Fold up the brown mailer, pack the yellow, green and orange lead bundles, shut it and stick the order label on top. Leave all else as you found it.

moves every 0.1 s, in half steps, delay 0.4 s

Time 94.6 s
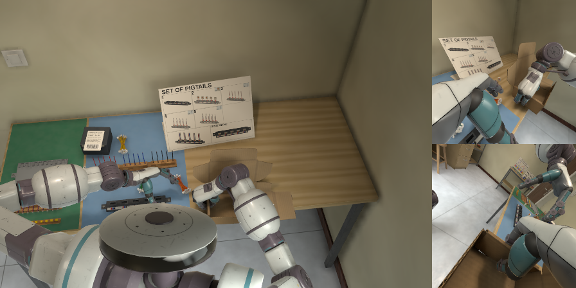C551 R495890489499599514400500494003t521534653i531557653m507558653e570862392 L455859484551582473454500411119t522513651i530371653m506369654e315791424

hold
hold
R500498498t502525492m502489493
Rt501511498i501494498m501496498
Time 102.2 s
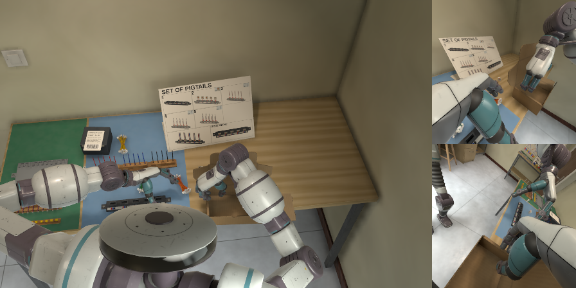C551 R505866487520598509402520497030t522533653i530583654m506583655e579850402 L455859484551582473454500411119t522513652i530371653m506369654e315791424

R594488499489548520500 Lt500496500i500505500m500511500
R596496504487544516500 Lt500497500i500505500m500511500
R598502506485542515500 L508500498500500502500t500492500i500504500m500501500
R598506508483540515500 L540496489503496514500t500499500i500501500m500501500
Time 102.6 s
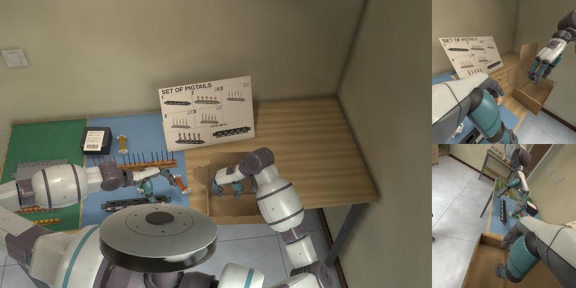C551 R523858484502600499406503534047t521524653i530592654m506592655e587854387 L455859484551582474454500411095t521497653i530385654m506379654e315791424

R598506508485540513500 L577492483505490526500t500501500i500501500m500502500
R596508507486538511500 L595488479507488532500t500503500m500504500e579580583
R598510508485538513500 L599488480509488534500e601582596
R594514513485540515500e509502476 L599490482509488532500e620580600
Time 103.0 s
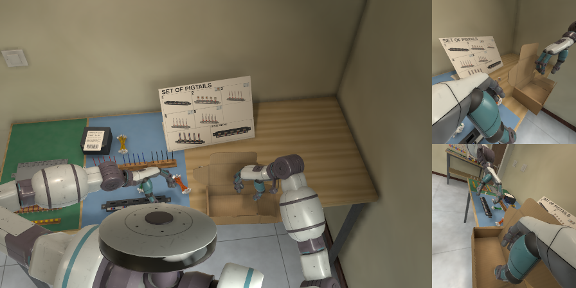C551 R543858485488599491422496563050t521523653i530593655m506593655e593854377 L456859484550583474454499411080t521490653i529391654m506388654e317793426

R589522519485542515500 L597496480507490532500e638576601
R577536533487544518500 L597502480505490532500e653566598
R564546544491544520500 L597506484505490530500e661552588
R550558554493540522500 L593512485503492528500e655540574
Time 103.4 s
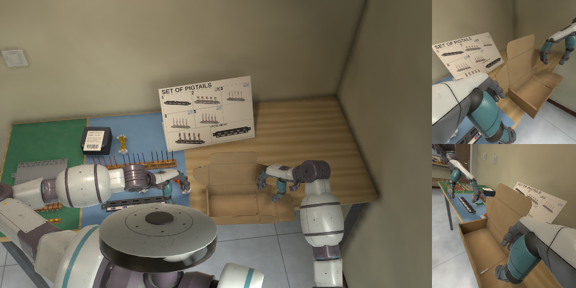C551 R563859486473595485444497583050t521523653i530593655m506593655e597853371 L475858480532593481463494407080t521492653i529392654m506391654e337810445

R534564559495538520500 L587514485501494526500e646530559
R508562562497532518500 L581514487501494524500e640522547
R484558559497526516500 L573514487501494520500e627514537
R462548553500516512500 L546508492502496512500
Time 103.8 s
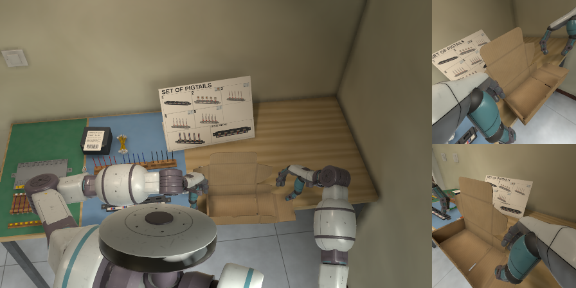C551 R578867494455588488473499596050t521523653i530593655m506593655e594856371 L494859476513598485472490405080t521492653i529392654m506391654e368822463

R448534542500506508500 L516500497502498506500
R461516525
R482504507
hold
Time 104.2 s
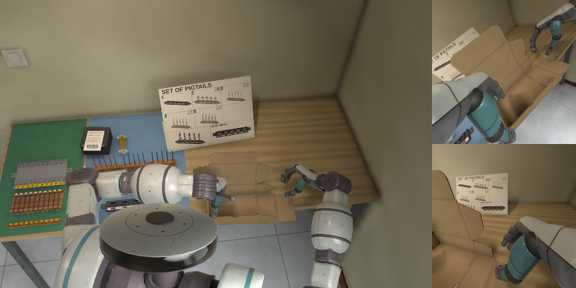C551 R579879507440580496494501600050t521523653i530593655m506593655e586861377 L510862473498599486478486403080t521492653i529392654m506391654e393826470

R500502500502500500500
hold
hold
hold
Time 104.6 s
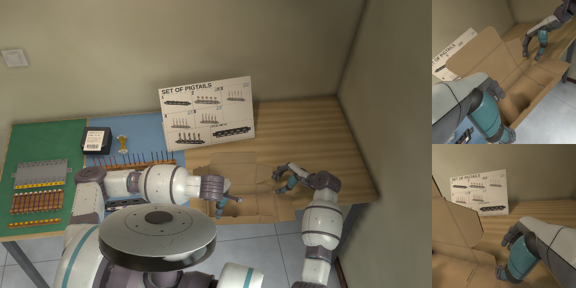C551 R572882511438579497496501600050t521523653i530593655m506593655e583862379 L510862473497599486479486403080t521492653i529392654m506391654e394826470

L500500500
hold
R500500498
hold
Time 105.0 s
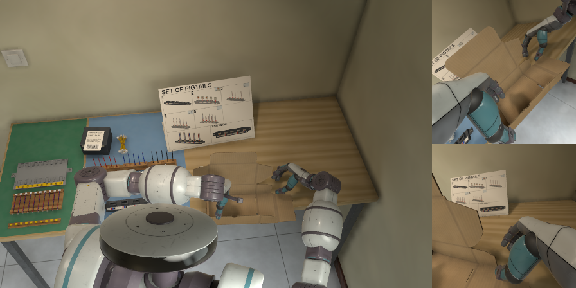C551 R572883511438579497496500600050t521523653i530593655m506593655e583862379 L510862473497599486479486403080t521492653i529392654m506391654e394826470

hold
hold
L500540498
R496500500 L500578496
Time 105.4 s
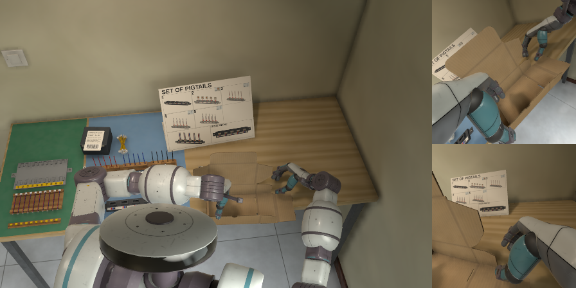C551 R572883511438579497496500600050t521523653i530593655m506593655e583862379 L510862473497599486479486403080t521492653i529392654m506391654e394826470

R486506493 L500596500e485534475
R472508487500500502500 L500588506e487526480
R459516476500500504500 L500576508e489522482
R451522466500500504500 L498564506
R466514449500500496500 L500544506
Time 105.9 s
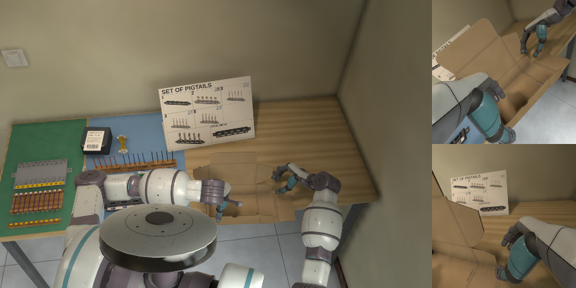C551 R572883511438579497496500600050t521523653i530593655m506593655e582862378 L510873473497599486479486403080t521492653i529392654m506391654e392831467

R480506433501500486500 L498534502
R478498431501500472500 L500518498
R462498437501500462500
R446498448502498458500 Li501499501
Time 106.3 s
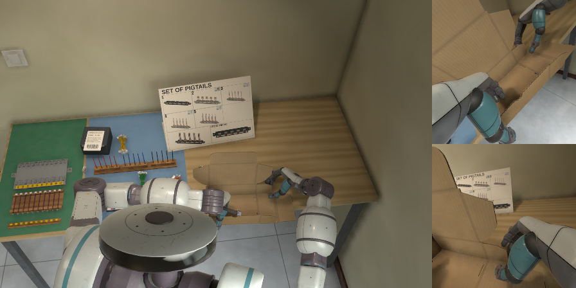C551 R563886505437578497496500600050t521523653i530593655m506593655e579867369 L510888475496599486479486403080t521492653i529392654m506391654e391835464

R437500462502498458500i500497500 Li501499501
R455498478501498464500i500497500
R486500489499498474500 Li502498500
R534502497499498484500i500499500
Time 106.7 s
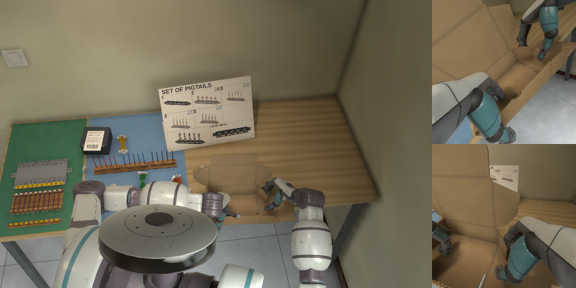C551 R559887492454589499497500600051t521523653i530596655m506593655e582869358 L510890475498599488479488403080t521492653i529393654m506392654e390836463

R572506499500500492500
R592506501500500496500 L500514498
R590506497i500501500e532482487 Lm500499501
R567504472e525488465 L500514498494502502500i502497501
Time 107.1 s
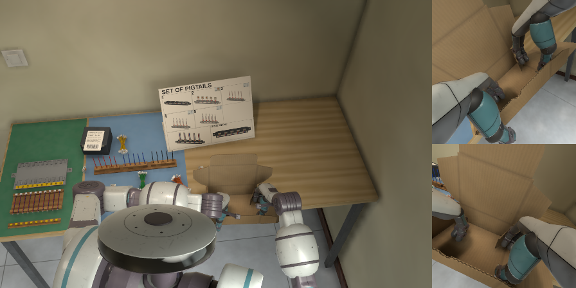C551 R551887486479598499496500600049t521523653i530592655m506593655e582869354 L510890475498599489479489403080t521492653i529393655m506392654e390836463

R534508445
R500506440500510500500
R476506451500520500500 Li502496500
R466504487500524500500 Lm500499500
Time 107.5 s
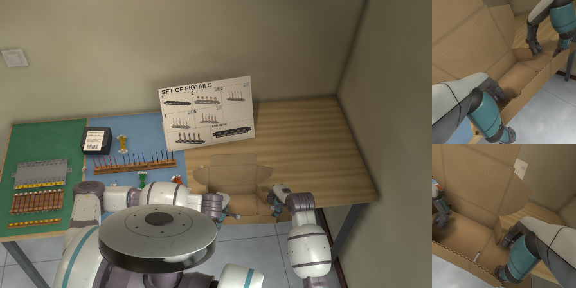C551 R570888485483598499496500600049t521523653i530592655m506593655e591865348 L510890475498599489479489403079t521492653i529393654m506392654e390836463

R465502523498520500500
R472504551498512500500
R480502563
R476502563
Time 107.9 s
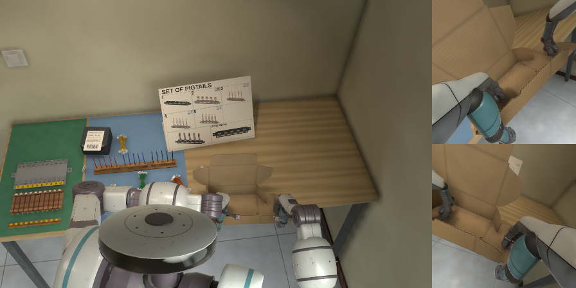C551 R570889474483598501503499600050t521523653i530593655m506593655e589866338 L510890475498599489479489403080t521492653i529392655m506391655e390836463

R466500559500498500500 Li502497500
R454502546500486500500
R449500532502474500500
R443500518502476500500t501502501
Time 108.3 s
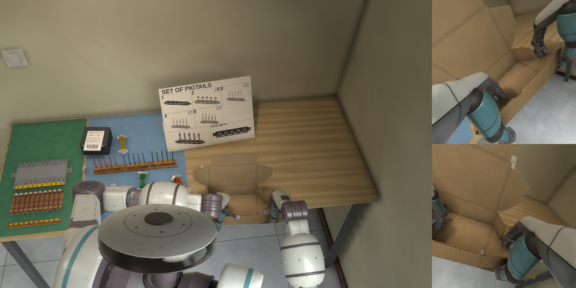C551 R563889484483598502513500599051t521522653i530593655m506593655e582871350 L510890475498599489479489403080t521492653i530392655m506392654e390836463

R440498504502484502500t502503501 Lm499499501
R450490488500492506500i501501500 Li501497500
R467482479500498512500t502501500i502501500
R479480481499500514500i501501500
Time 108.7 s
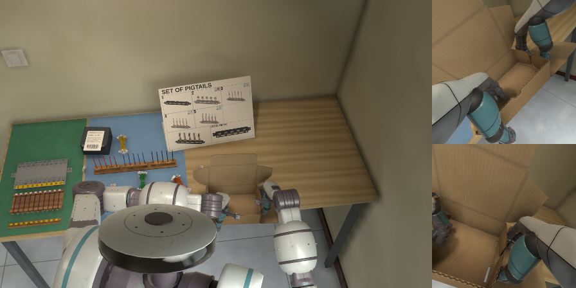C551 R555889491483599500503500600051t520521653i529593655m506593655e580870358 L510890475498599489479489403080t521492653i530392655m506392654e390836463

R478486487497500516500t501499500i501501500
R478488495497500516500t501498500
R480492501499500516500t501497500 Li501499500
R488498504500500510500 Lm501500501
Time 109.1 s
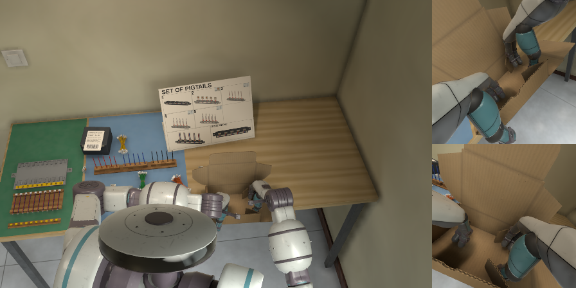C551 R544887489477597500496499600047t521525654i530593654m506593655e578871357 L510890475498599489479489403081t521492653i530391655m505392654e390836463

R496502502t500497500
Rt500498499i499501500
Ri499500500
Li500499500
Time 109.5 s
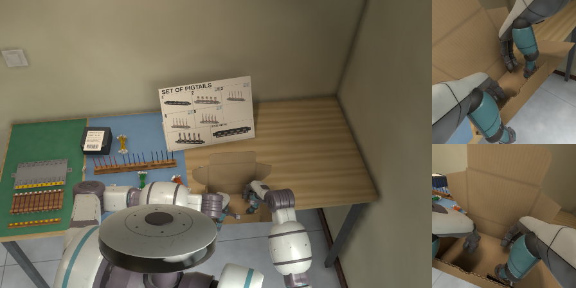C551 R540884488467595499496500600048t522524654i531593654m506593655e577872357 L510890475498599489479489403081t521492653i530391655m505391654e390836463

Rt499498500 Li500500499
Li500500499
R502504502 Li500501500
Lm501499501
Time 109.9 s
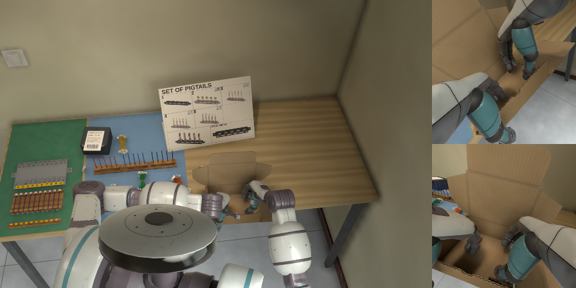C551 R539884488466594499496500600050t522523653i530593654m506593655e576873357 L510890475498599489479489403081t521492653i530391654m506392654e390836463

Li499501501
Rm499501499
Rt499498501
R500502504504498500500t499494501i500504500m499506500
R500500506512498500500t499490500i500507500m500511500
R500496506516498503500t499486499i500510500m500515500
R500496506518498503500t500483499i500511500m500517500
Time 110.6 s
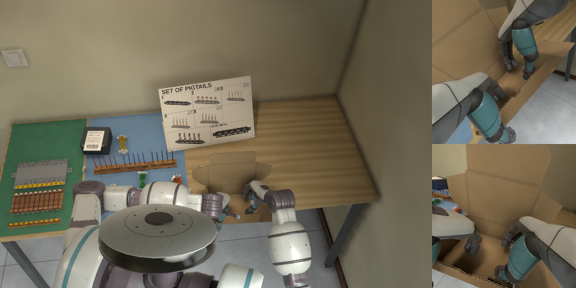C551 R539884488466594499496500600050t522523653i530593654m506593654e576873357 L510890475498599489479489403081t521492653i530391654m506392654e390836463

R500498506514500501500t500482499i500510500m501517500 Li500502501
R500500502508500500500t500485499m501514499
Rt500486498m501516499
Rt500486498 Li500502500
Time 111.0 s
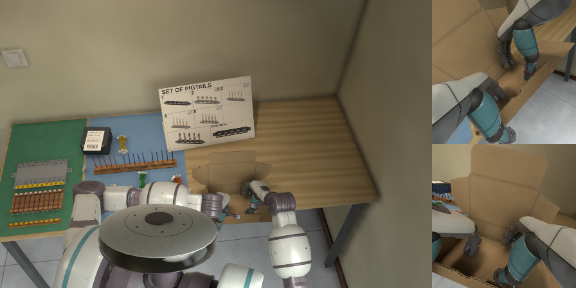C551 R539883490465593508495489599073t521511653i530604655m505606654e575874353 L510890475498599489479489403080t521492653i530391654m506392654e390836463

R498502504m501518499
Rt500484498m501519499 Lm500498500
R500502506502496500500m501520499 L500516498494498504500
R498502508502494500500m501521499 L500516500494496504500i500502500
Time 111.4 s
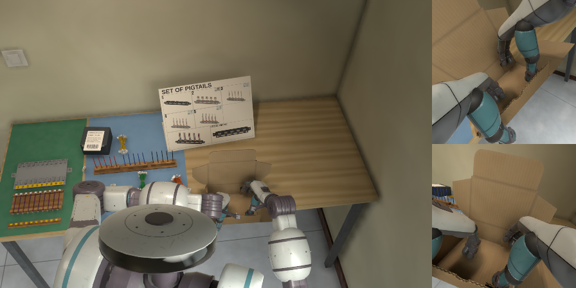C551 R539883490465593511495487599078t521509654i530610655m506605654e575874352 L511890475498599489479489403080t521492653i530392655m506392655e390836463

R498502508502492500500t500484497m501522499 L500514500494496502500
R500500508 L500514500494496502500
R500500508504494498500t500483497m500522498 L500514498
R498500508504492498500t500481497m500523498 L500514498494496504500
